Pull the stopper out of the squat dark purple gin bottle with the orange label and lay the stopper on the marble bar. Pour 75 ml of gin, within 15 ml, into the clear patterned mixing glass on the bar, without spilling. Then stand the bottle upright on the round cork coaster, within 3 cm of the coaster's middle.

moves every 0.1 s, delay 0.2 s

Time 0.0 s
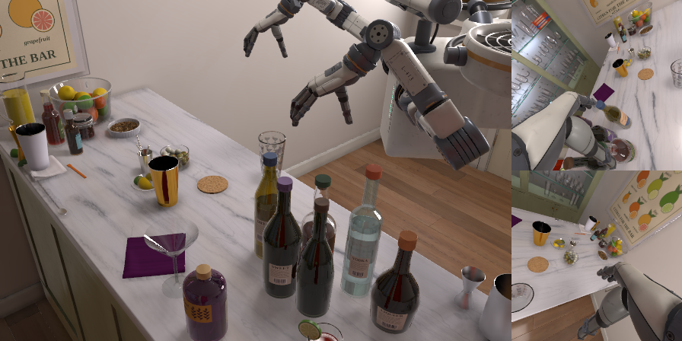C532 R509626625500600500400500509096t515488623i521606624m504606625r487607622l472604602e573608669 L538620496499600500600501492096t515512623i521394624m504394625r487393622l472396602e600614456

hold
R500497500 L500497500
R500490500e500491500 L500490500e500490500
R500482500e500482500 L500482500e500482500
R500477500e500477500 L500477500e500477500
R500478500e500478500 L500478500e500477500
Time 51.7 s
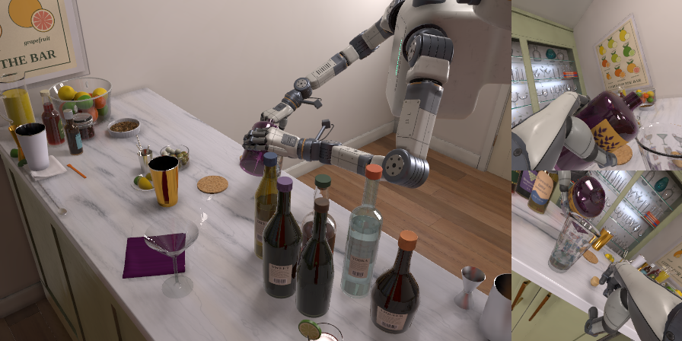C532 R513703621474594478428466440029t516516607i516577607m507543574r490540566l479540559e595633668 L503675561433561543569573505082t518510623i521413626m505413626r487412623l473408608e587647486

L501494499489500503500
L501495499492500502500
L501495499494500502500
L501496500496500501500
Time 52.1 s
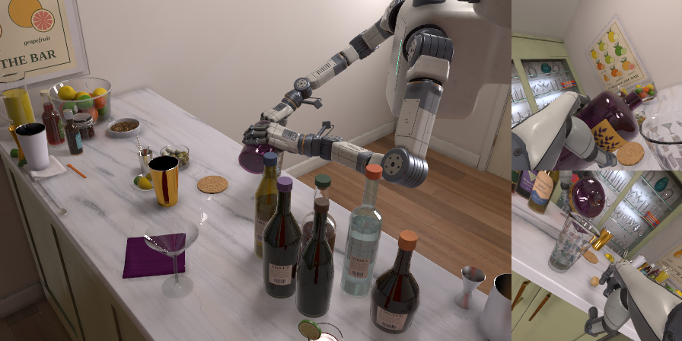C532 R513703621474594478428466440029t516516607i516577607m507543574r490540566l479540559e595633668 L502674560430564533565576493082t518510623i521413626m505413626r487412623l473408608e586646485

hold
L502497500499500500500
hold
hold
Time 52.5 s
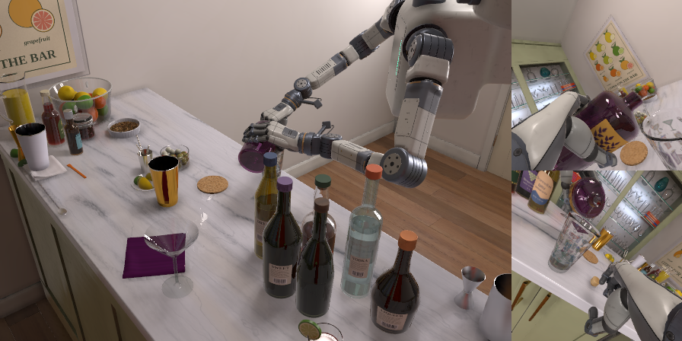C532 R513703621474594478428466440029t516516607i516577607m507543574r490540566l479540559e595633668 L502673560429564531564576490082t518510623i521413626m505413626r487412623l473408608e585646485

Lt490477502
L501498499501500500500
L501501500507500497500
L501503500514500495500e501501501
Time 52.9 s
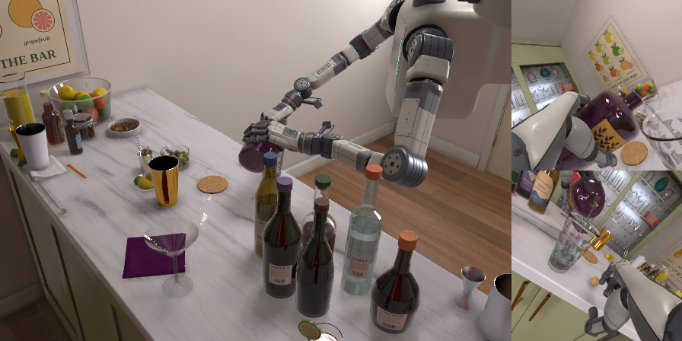C532 R513703621474594478428466440029t516516607i516577607m507543574r490540566l479540559e595633668 L502673560429563531564576490082t518510623i521413626m505413626r487412623l473408608e586646485

L501504501517500494500
L502504502517500494500
L502503502515499495500
L502501502512500496500
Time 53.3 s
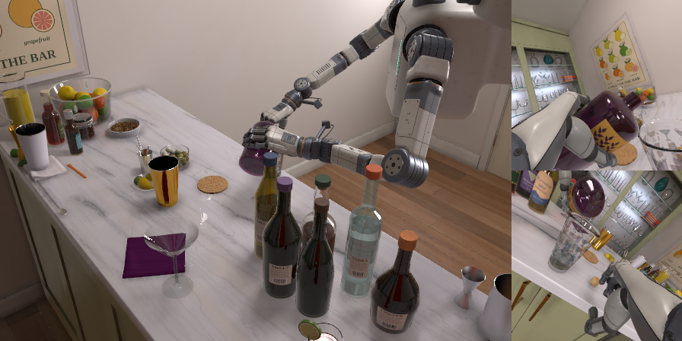C532 R513703621474594478428466440029t516516607i516577607m507543574r490540566l479540559e595633668 L503676561434560546570571508082t517510623i521413626m505413626r487412623l473408608e587647486

L502499501506500498500
hold
hold
hold
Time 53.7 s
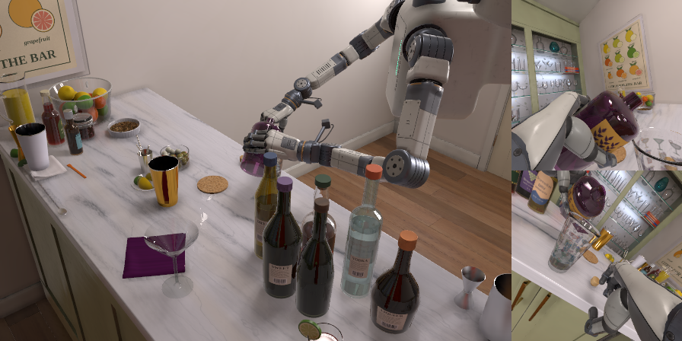C532 R513703621474594478428466440029t516516607i516577607m507543574r490540566l479540559e595633668 L503677562436556553572567516082t517510623i521413626m505413626r487412623l473408608e588648487

hold
hold
hold
R501496501 L500497497501500499500
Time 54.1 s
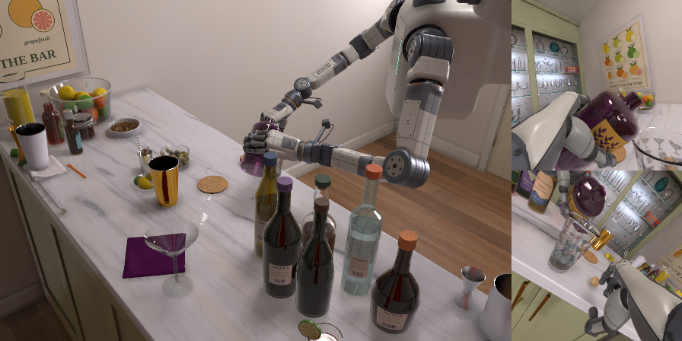C532 R513703621474594478428466440029t516516607i516577607m507543574r490540566l479540559e595633668 L503677562436556552572567516082t517510623i521413626m505413626r487412623l473408608e588648487

R502491502 L498497493504500498500
R502484503 L495497489507500497500
R503479505 L492497488510500497500
R503473507 L487496491513500496500e492496498
